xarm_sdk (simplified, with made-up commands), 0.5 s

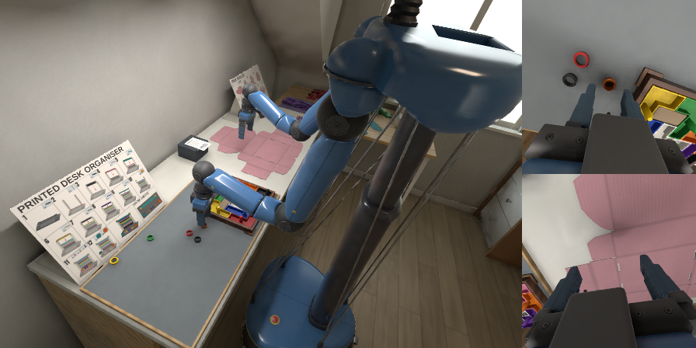R 551 -352 139, 0 0 -100, 0 -100 0, 94. L 450 206 64, 0 0 -100, 18 -98 0, 42. Base. Camera 51 830 869, 24 -75 -61, -91 -39 12
right.set_servo_cartesian([550.7, -351.7, 139.3, -180.0, -0.1, 0.0])
right.set_gripper_position(850)
left.set_servo_cartesian([450.3, 205.7, 64.1, -180.0, 0.1, 10.2])
left.set_gripper_position(381)
base.move(0.0, 0.0, 0.0)

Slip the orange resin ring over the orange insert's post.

right.set_servo_cartesian([550.9, -351.5, 139.3, -180.0, -0.1, 0.0])
left.set_servo_cartesian([451.4, 205.0, 38.0, -179.9, 0.1, 10.2])
left.set_gripper_position(20)
